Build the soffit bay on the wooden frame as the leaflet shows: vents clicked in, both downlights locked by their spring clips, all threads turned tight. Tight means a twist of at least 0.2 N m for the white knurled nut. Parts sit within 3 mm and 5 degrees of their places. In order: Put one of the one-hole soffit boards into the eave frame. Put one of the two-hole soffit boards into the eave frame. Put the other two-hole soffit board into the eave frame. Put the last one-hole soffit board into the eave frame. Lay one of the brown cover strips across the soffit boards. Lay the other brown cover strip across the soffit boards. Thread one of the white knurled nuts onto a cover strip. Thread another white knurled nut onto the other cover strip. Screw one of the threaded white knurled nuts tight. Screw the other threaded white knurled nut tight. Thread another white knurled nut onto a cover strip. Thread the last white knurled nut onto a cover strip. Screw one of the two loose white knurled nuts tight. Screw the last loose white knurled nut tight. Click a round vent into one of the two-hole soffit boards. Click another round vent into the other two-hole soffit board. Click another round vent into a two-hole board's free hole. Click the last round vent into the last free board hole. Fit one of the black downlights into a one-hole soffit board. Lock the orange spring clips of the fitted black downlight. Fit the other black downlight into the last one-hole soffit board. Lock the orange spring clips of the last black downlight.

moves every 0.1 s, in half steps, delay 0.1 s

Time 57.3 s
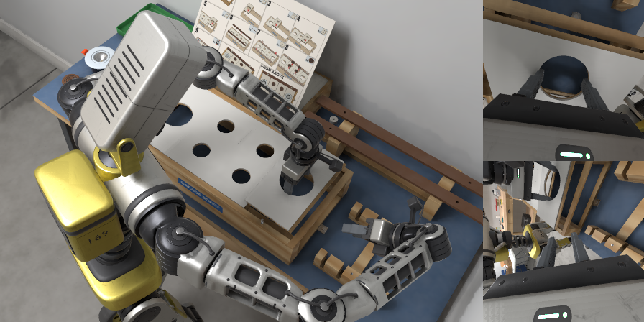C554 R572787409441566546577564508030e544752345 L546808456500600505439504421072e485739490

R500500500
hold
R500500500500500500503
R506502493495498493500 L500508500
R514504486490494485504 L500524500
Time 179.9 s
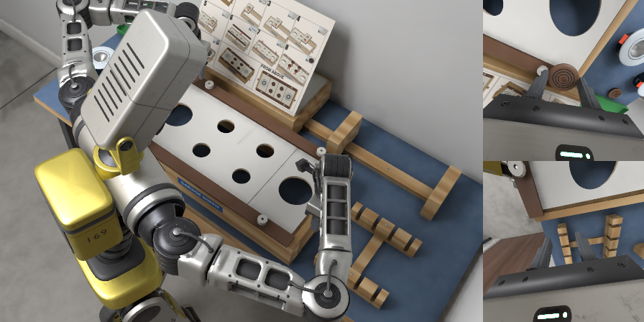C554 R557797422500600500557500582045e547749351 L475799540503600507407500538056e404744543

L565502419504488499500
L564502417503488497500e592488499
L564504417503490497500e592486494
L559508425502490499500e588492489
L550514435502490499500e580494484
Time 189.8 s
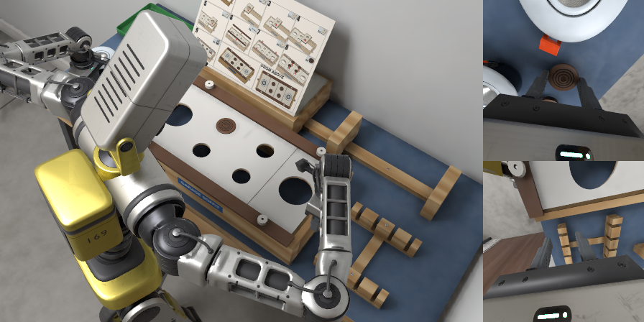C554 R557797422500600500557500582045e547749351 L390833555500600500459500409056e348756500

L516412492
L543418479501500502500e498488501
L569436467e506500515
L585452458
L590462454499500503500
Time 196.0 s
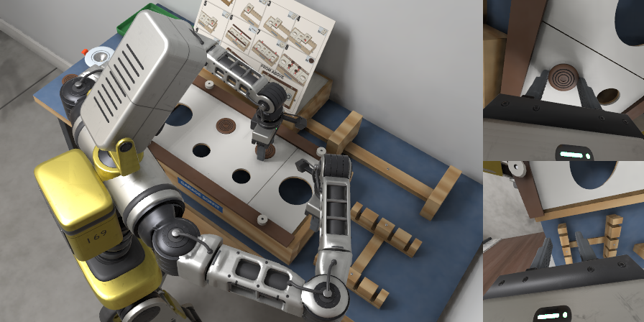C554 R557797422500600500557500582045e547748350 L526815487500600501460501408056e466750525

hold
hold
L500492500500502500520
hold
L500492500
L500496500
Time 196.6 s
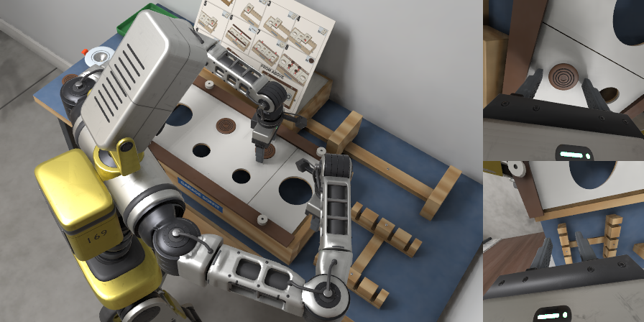C554 R557797422500600500557500582045e547748351 L526814487500600501459501409076e465749525

L500480500
L496464501500498500500
L481460518500494500500
L464466540500490500500
L444478560500484500500
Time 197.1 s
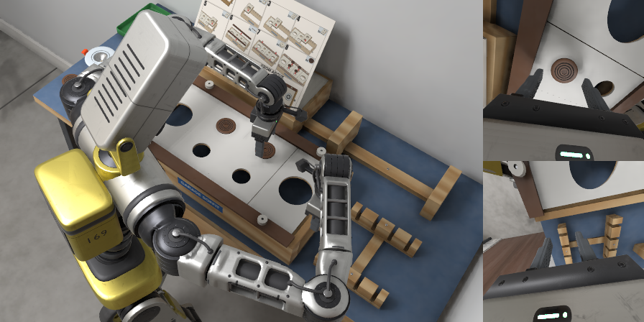C554 R557797421500600500557500582045e547748350 L524806490500600501462501408076e461745528

L432488574500480500500
L425496579501480502500
L425498579499480503500
L425498579498480501500
L425496579500480500500
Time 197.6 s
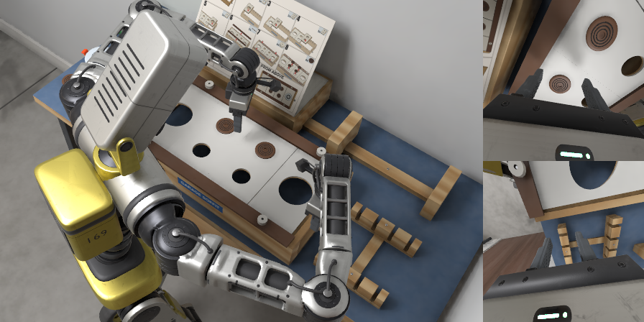C554 R557797422500600500557500582045e547748350 L505804510500600500479500402076e437745541

L425496579501480502500
L427498578501480502500
L428500580500480500500e406498507
L425500579500480500500
L427498578500478500500
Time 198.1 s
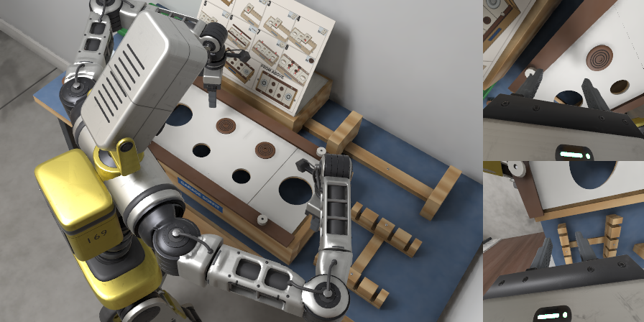C554 R557797422500600500557500582045e547749351 L485803531500600500498500400076e411745544

L428500580501478502500
L426504580501480502500
L425506579500480500500
L427510578500480500500
L427514578501480502500
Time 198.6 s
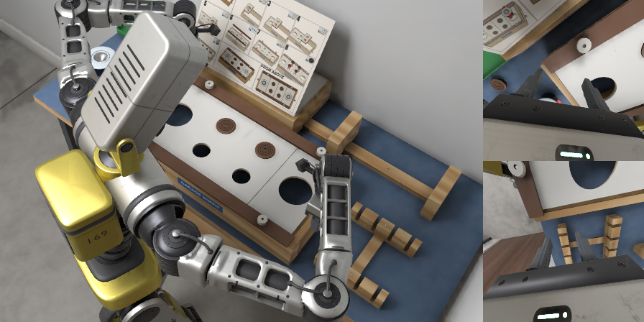C554 R557797422500600500557500582045e547749351 L465804552500600500518500402076e392748540

L429520577501480502500
L428526575500478500500
L430532574500478500500
L432538574502480499500
L432542574502480499500
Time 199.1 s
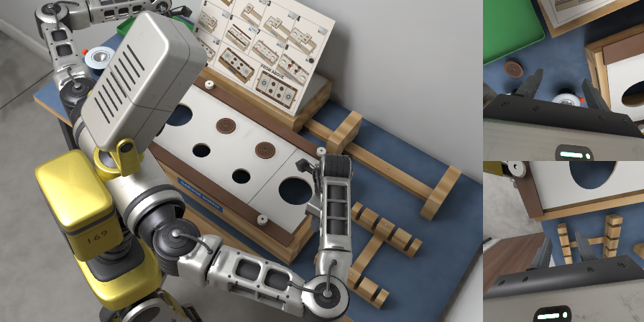C554 R557797422500600500557500582045e547749351 L445811573500600499537499407076e383750537

L431544572500480500500
L433544571501480502500e505500502
L435544570503480501500e511500506
L441546564502480499500e519504510
L448548555500484500500e526508511
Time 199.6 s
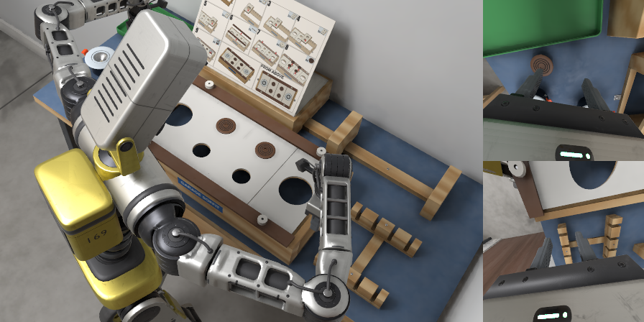C554 R557797422500600500557500582045e547748350 L427823592500600500554500416076e385751538

L468540534500490500500
L489530515
L499518503
L502510499
L500506500
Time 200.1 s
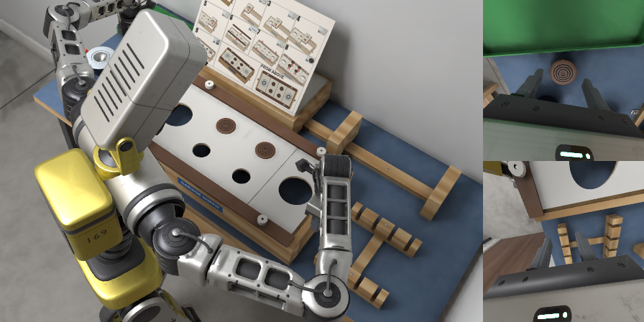C554 R557797422500600500557500582045e547748350 L421831599500600500559500419076e388752539

hold
hold
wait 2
L498508501
L498516501
L500520500
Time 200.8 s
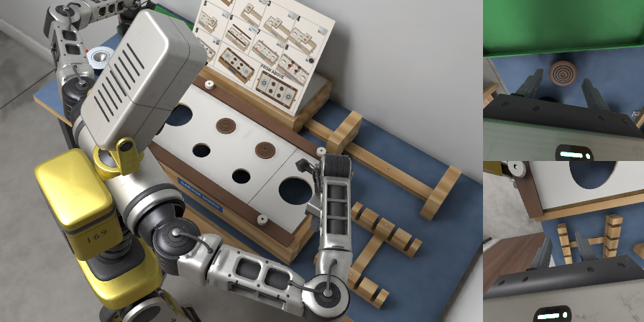C554 R557797422500600500557500582045e547748350 L421833599500600500559500419076e389753539

L500518500
L500512500
L500504500500500500466
L500500500
hold
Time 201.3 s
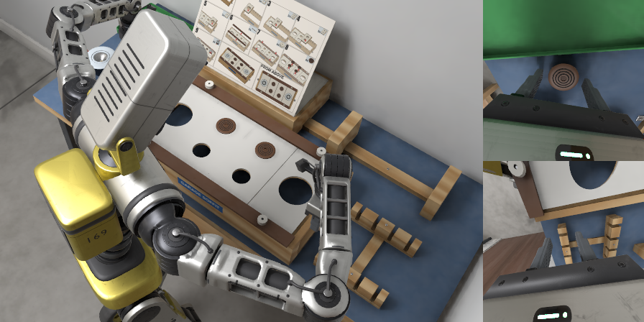C554 R557797422500600500557500582045e547748351 L421836599500600500559500419059e390754540

hold
hold
hold
L500478500
L500452500
L504426494
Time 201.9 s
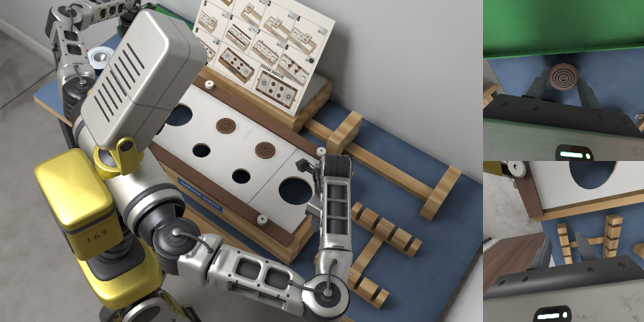C554 R557797422500600500557500582045e547748351 L421831599500600500559500419056e388752539

L511414483
L523420461501502502500
L538436438499506503500
L549452423497506503500
L555464416496506501500
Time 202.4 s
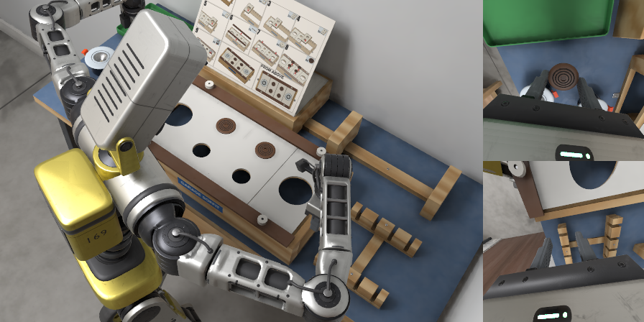C554 R557797422500600500557500582045e547748351 L429812586499600500556501417056e380749535

L558470413498508501500
L556472412496508501500
L557476409496506501500
L559480408497506503500
L557486409497506503500
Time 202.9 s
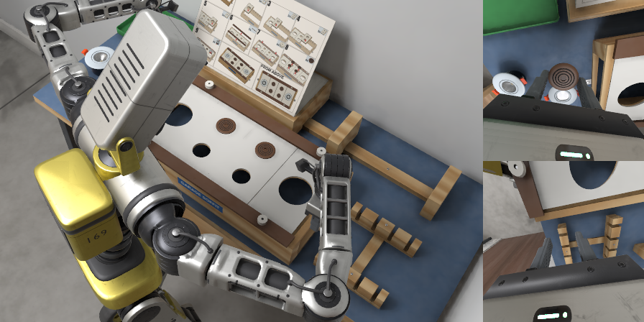C554 R557797422500600500557500582045e547748351 L444804563497600499551501414056e379749535

L558490411496506501500
L559494408496508501500
L559498408499508503500
L559498408499506503500
L558498411498506501500
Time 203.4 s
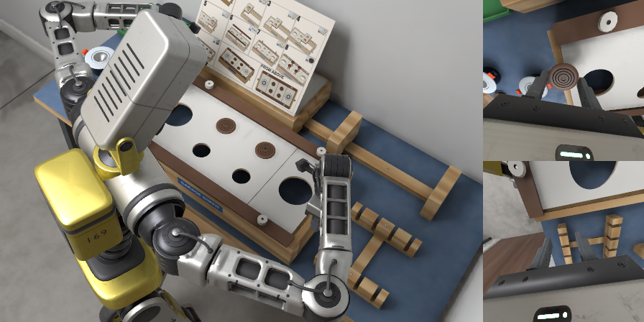C554 R557797422500600500557500582045e547748351 L460803538495600498546501411056e391749540

L558498411498508501500
L557498409498508501500
L559498408499506503500
Re502500499 L559498410499506503500e597460507
L558498411496506501500e599456500
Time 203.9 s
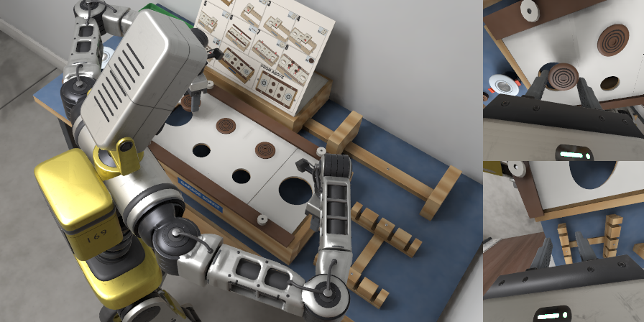C554 R557797422500600500557500582045e547748351 L476802514492600498539501408056e414746544

L558494411498506501500e602478492
L557498409498506501500e609492481
L558498411499506503500e605492476
L558496411499508503500e607494465
L559496410498508501500e602494458
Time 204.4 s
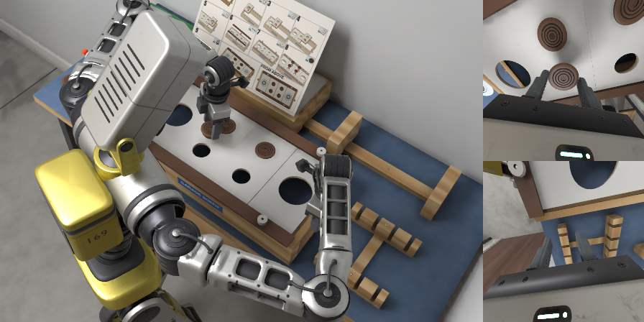C554 R557797422500600500557500582045e547748351 L491801489490599497534501406056e443742539

L558500411498506501500
L558498411498506501500
L552502418498506501500
L544506431498506501500
L528510457
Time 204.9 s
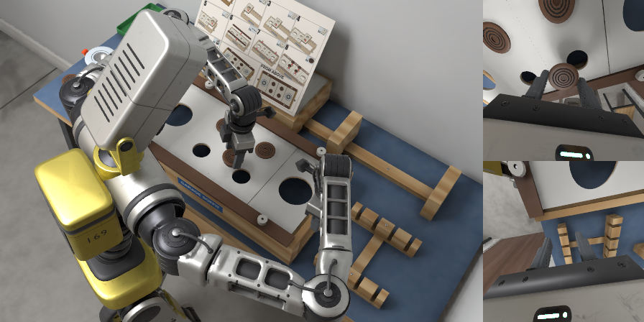C554 R557797421500600500557500582045e547748351 L506802467488599497528501404056e466743524

L512514482
L503514497
L502508499
L502504499
hold
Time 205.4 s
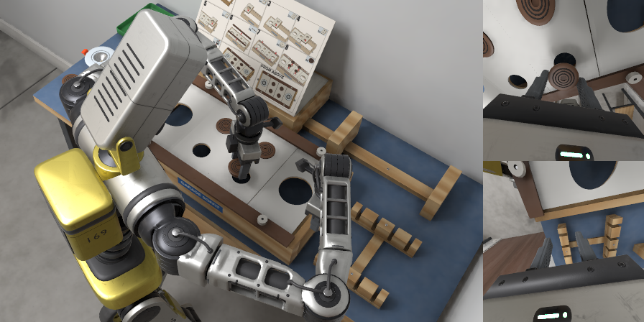C554 R557797422500600500557500582045e547748350 L508804464488599497528500404056e468744522

hold
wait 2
L505524502
L510544503
L507540502
L504524500
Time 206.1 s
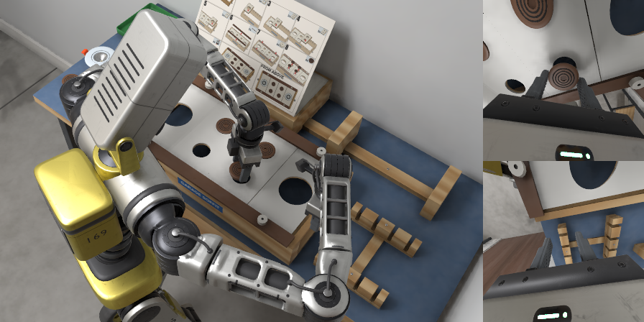C554 R557797422500600500557500582045e547748350 L509810465488599497528500404056e469748521

L505512502
L505506502501500497500
L503506501504500488500
L497506499506500478500
L496506500504500483500
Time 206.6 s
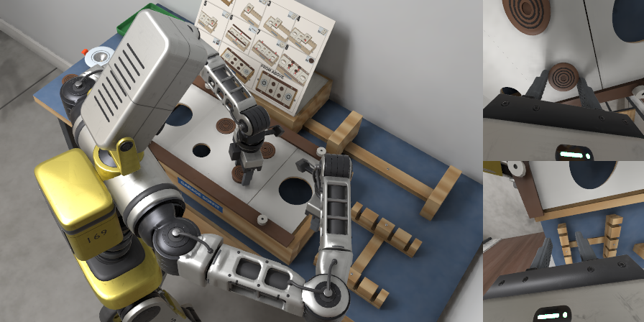C554 R557797422500600500557500582045e547748350 L510813465494600499528500404056e468748522

L497504499
L497504499
hold
L497502499500500500500
hold
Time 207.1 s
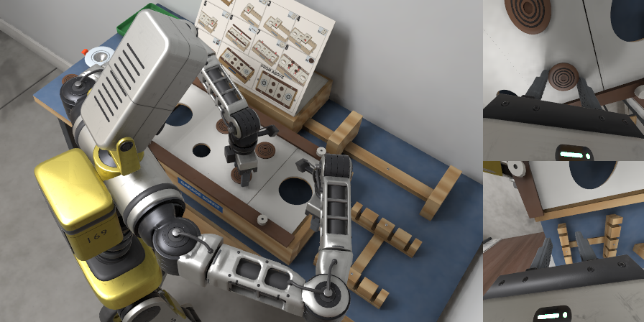C554 R557797422500600500557500582045e547748350 L509814465500600500528500404056e468748523

hold
L498508501
L498514501
L500520500
L500526500
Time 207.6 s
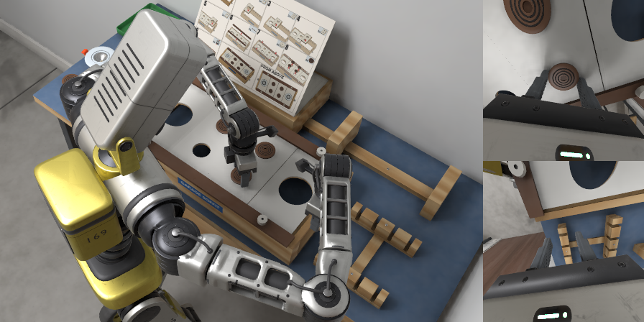C554 R557797422500600500557500582045e547748351 L509814465500600500528500404056e468748523

hold
hold
L498514501
L498508501
L498500501
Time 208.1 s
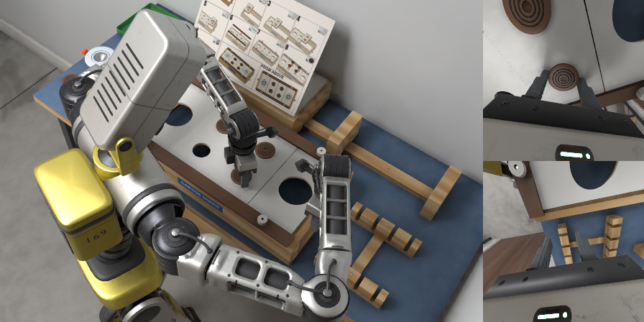C554 R557797421500600500557500582045e547748350 L509815465500600500528500404056e468749523

L499496498
L500494500
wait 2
L500492500500500500519
hold
L500494500
